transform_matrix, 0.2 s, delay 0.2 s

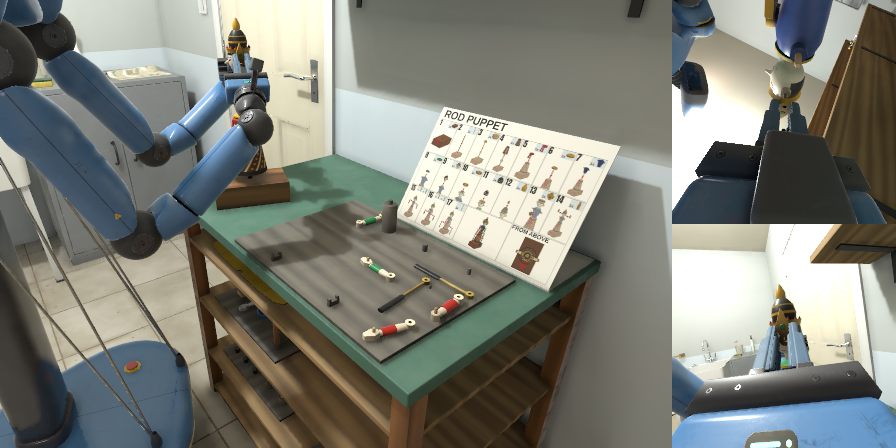R 489 90 376, 6 88 48, 100 -7 -1, 16. L 498 215 374, -6 -88 46, 100 -7 0, 16. Base. Camera 312 -1044 520, 31 84 -45, 94 -34 0
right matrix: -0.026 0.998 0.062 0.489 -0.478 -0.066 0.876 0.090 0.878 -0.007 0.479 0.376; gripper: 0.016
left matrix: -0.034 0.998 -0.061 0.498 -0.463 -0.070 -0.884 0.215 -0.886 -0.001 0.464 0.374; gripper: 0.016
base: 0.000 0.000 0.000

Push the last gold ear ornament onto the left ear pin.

right matrix: -0.028 0.998 0.061 0.490 -0.473 -0.067 0.878 0.092 0.881 -0.004 0.474 0.376; gripper: 0.000
left matrix: -0.034 0.998 -0.060 0.498 -0.464 -0.069 -0.883 0.213 -0.885 -0.002 0.465 0.375; gripper: 0.000
